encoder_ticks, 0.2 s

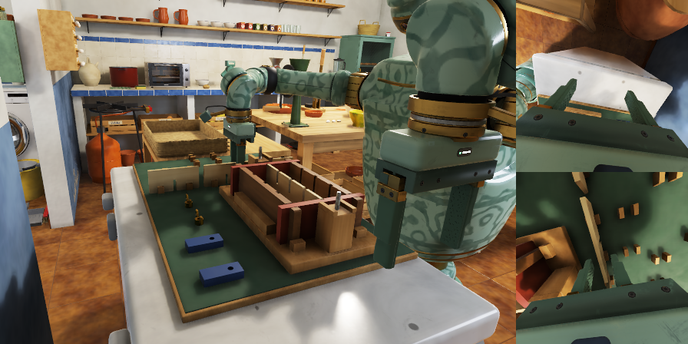R joints 107 48 -93 109 -122 109 22, 493 -216 66, 0 0 -100, 8 -100 0, 32. L joints 114 71 -83 104 149 -135 1, 468 393 166, -1 0 -100, 100 9 -1, 88. Torso joints 234. Base. Camera 740 632 347, -32 -89 -32, -94 33 4
3261,2595,994,3293,656,3285,2294,32,3346,2850,1101,3230,3742,509,2057,88,234,0,0,2048

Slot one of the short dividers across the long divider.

3252,2595,992,3292,652,3276,2298,32,3346,2850,1101,3230,3742,509,2056,88,234,0,0,2048
